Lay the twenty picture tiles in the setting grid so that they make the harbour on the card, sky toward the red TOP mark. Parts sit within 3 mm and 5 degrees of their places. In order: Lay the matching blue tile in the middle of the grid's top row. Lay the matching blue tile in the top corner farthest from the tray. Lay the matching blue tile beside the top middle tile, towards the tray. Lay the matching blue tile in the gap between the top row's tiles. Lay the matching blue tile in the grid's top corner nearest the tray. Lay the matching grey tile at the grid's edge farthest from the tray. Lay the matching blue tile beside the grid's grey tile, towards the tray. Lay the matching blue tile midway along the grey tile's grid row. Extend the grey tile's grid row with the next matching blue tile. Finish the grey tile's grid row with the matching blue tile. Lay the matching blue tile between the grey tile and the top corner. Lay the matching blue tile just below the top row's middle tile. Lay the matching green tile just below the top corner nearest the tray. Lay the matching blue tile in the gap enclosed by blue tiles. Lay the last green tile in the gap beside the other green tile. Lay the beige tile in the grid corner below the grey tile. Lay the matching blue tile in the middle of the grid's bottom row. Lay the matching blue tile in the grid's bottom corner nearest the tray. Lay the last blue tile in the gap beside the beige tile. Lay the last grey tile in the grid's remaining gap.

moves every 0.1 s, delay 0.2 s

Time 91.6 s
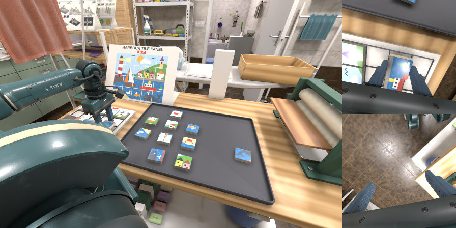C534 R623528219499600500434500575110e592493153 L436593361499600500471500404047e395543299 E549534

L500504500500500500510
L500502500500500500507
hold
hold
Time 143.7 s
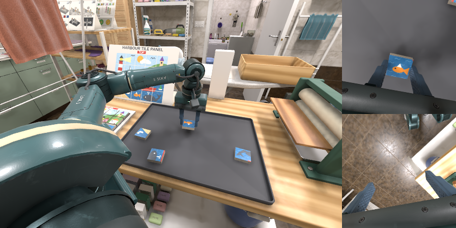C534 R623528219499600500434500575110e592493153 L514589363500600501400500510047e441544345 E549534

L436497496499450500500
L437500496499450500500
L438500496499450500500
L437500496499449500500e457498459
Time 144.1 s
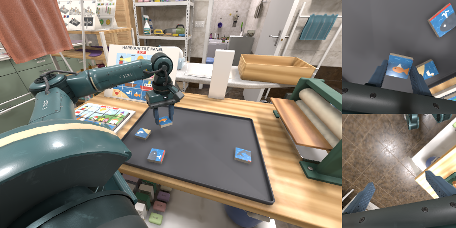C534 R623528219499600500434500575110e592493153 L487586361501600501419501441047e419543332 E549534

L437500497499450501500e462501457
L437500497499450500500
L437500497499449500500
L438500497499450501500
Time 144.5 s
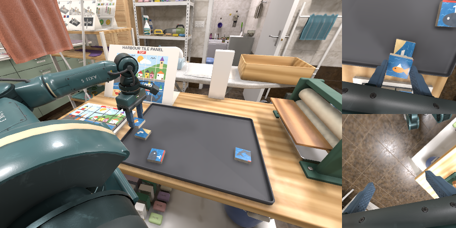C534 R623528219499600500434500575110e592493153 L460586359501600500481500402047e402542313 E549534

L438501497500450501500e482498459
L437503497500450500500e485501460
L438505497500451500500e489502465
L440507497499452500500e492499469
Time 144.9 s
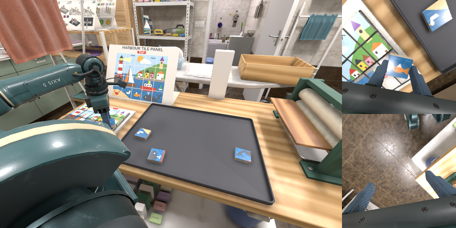C534 R623528219499600500434500575110e592493153 L433587358501600500553500415047e393541295 E549534

L448507497499458501500e495497477
L460505498500468501500e497499484
L474503499500479501500e498502490
L485501499500488500500e499500494
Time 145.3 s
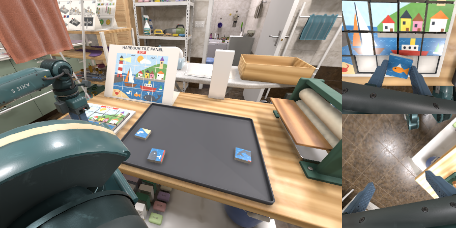C534 R623528219499600500434500575110e592493153 L411589356500600500592500461047e391541285 E549534

L495500500
hold
hold
L500500500500500500500
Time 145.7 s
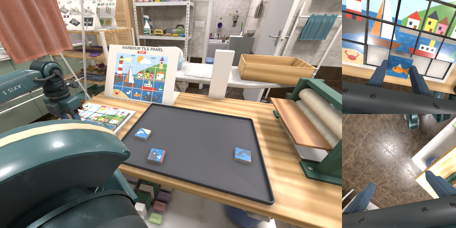C534 R623528219499600500434500575110e592493153 L407590356500600500596500471047e390541283 E549534

L500501500
L500505500500500501500
L499508501499500502500
L500510500
L500510500
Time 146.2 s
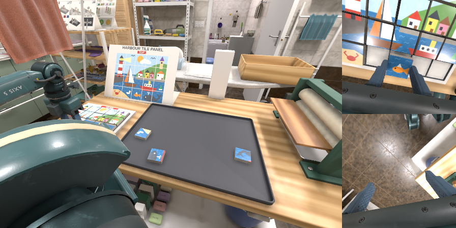C534 R623528219499600500434500575110e592493153 L407592356499600499596501471047e391541284 E549534

L500507500
L500504500500500500510
L500502500500500500507
hold
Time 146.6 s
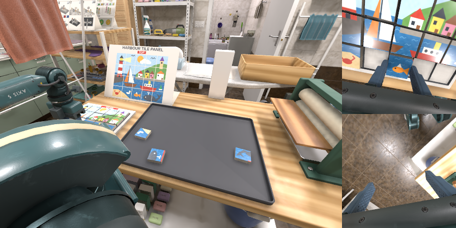C534 R623528219499600500434500575110e592493153 L407595356498600499596501471050e391541284 E549534

hold
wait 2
L500493500
L501486500500501500508
L507484498500504500500
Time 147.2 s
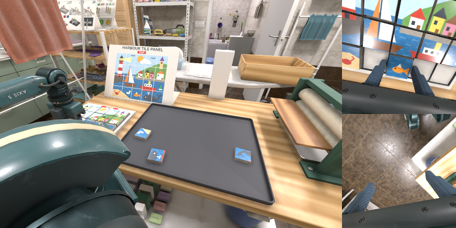C534 R623528219499600500434500575110e592493153 L407594356498600499596501471054e391541284 E549534

L516485497500509500500e500501501
L530487494500518500500e501501505
L544490492500527499500e502502510
L556495489499534499500e503500515
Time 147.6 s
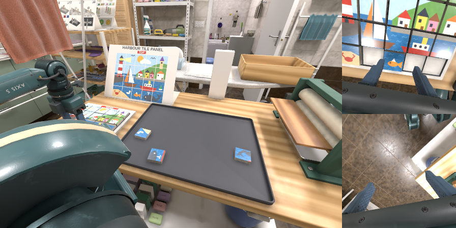C534 R623528219499600500434500575110e592493153 L412588355499600499593501462062e391540284 E549534

L563498489499538500500e504501522
L567500488500541500500e508501530
L568500488500541499500e511502536
L566500487499540499500e516503542
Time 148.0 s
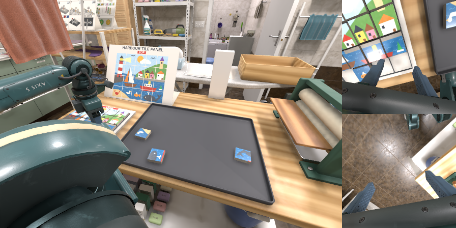C534 R623528219499600500434500575110e592493153 L436586351498600500561501421062e392541290 E549534

L566499488499540499500e522502548
L567500488500540499500e530502552
L568500488500541499500
L566500488499540499500
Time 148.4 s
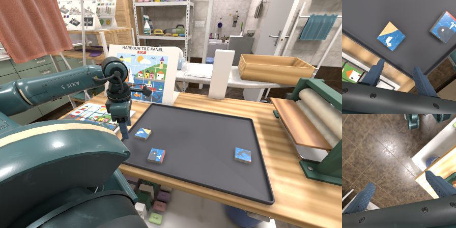C534 R623528219499600500434500575110e592493153 L469586345499600500498500400062e402542314 E549534

L567500488499541499500
L566500488500540499500
L566500488500540499500
L567500488500540499500e567502534
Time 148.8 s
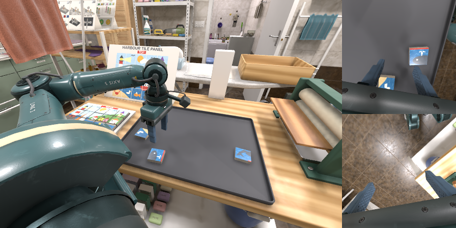C534 R623528219499600500434500575110e592493153 L497586340499600500442499419062e424543336 E549534

L567501488500540499500e569500527
L567502488500540499500e569500519
L568504489500541499500
L567507489500540499500
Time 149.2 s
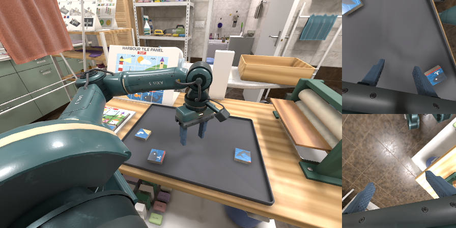C534 R623528219499600500434500575110e592493153 L526587335499600499406499467062e454544348 E549534

L565511489500539498500
L555511491501533498500
L543509494501526499500
L528506496500517499500
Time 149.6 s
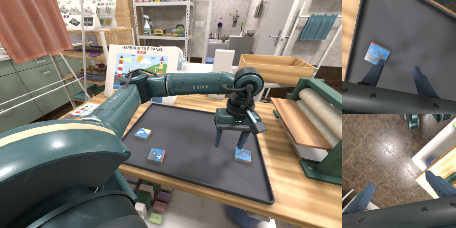C534 R623528219499600500434500575110e592493153 L553590330500600500402500522062e481546348 E549534

L516503498500509499500
hold
hold
L500500501
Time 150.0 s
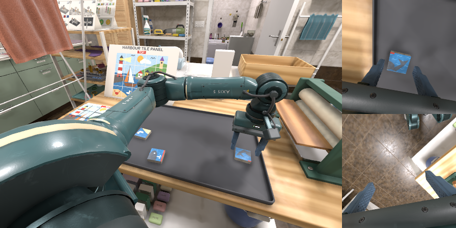C534 R623528219499600500434500575110e592493153 L561592329500600500408500538062e489546346 E549534

hold
hold
L500506501
L500512501501500500492
L500514501
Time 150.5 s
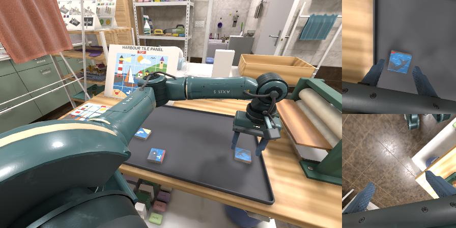C534 R623528219499600500434500575110e592493153 L561592329500600500408500538062e489547346 E549534

L500511500
hold
L500502500
L500500500
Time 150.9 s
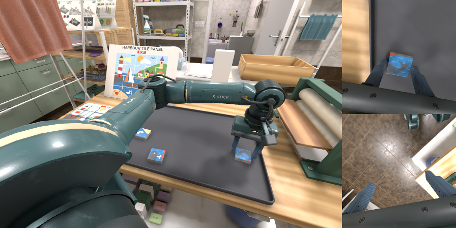C534 R623528219499600500434500575110e592493153 L561597329500600501408500538054e489549346 E549534

L500500500500500500481
hold
hold
hold
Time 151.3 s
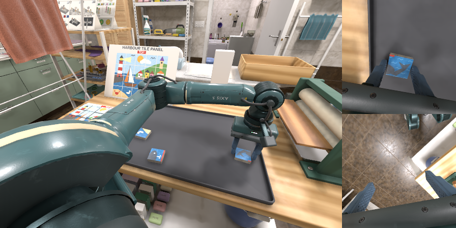C534 R623528219499600500434500575110e592493153 L561597329500600501408500538048e489549346 E549534

hold
hold
L498491500500498500500
L492482501500495500500
L477476504500484500500
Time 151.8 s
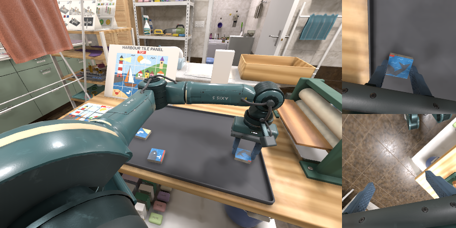C534 R623528219499600500434500575110e592493153 L561596329500600501407500537047e488548346 E549534

L460477507500471500500
L446483508499462500500
L439491509499457500500
L437496509499455500500
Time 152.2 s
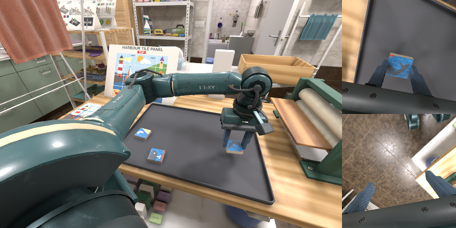C534 R623528219499600500434500575110e592493153 L546587332501600501400501500047e474545349 E549534

L436499509499453501500e433497493
L437501509499454501500e433495487
L437501509499454501500
L437500510499454500500
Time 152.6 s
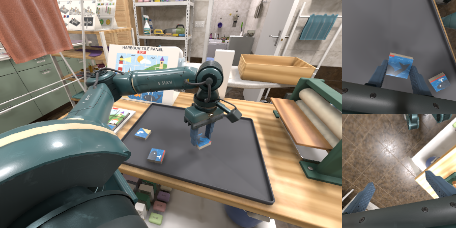C534 R623528219499600500434499575110e592493153 L519586336501600501422501438047e445544346 E549534

L436500510499454500500
L437501510499455501500
L438501510499455501500
L438500510500454501500e451497450
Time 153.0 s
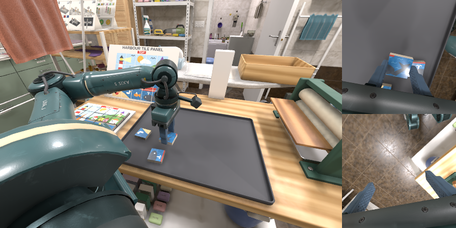C534 R623528219499600500434499575110e592493153 L495586339501600500470501405047e424543336 E549534

L438500510500455500500e459498447
L438501509500455500500e466498446
L437503509499455501500e471499447
L438505509499456501500e479500452
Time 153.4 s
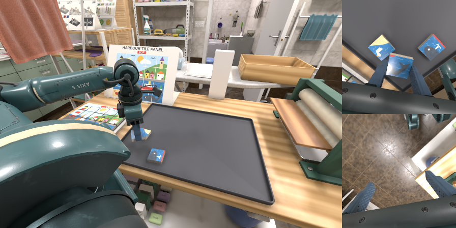C534 R623528219499600500434500575110e592493153 L465586344501600500545500411047e399541308 E549534

L439507510500456500500
L448507508500462500500
L459505506500471501500
L474503504500482501500
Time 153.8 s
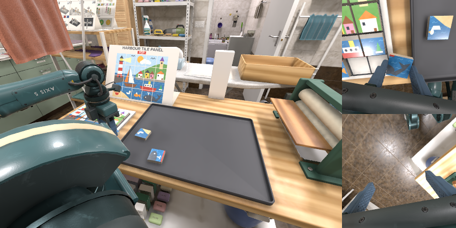C534 R623528219499600500434500575110e592493153 L440589347501600500589499454047e392541290 E549534

L485501503500489501500
hold
hold
hold
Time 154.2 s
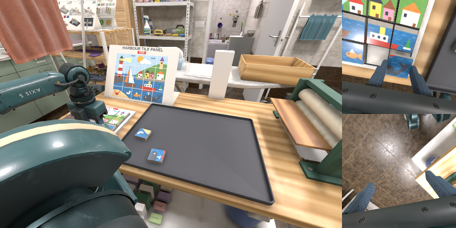C534 R623528219499600500434500575110e592493153 L432590348500600500596500472047e391540286 E549534

L500504501500500500500e500503501
L500509501499500501500e499504501
L500511501
L500509500
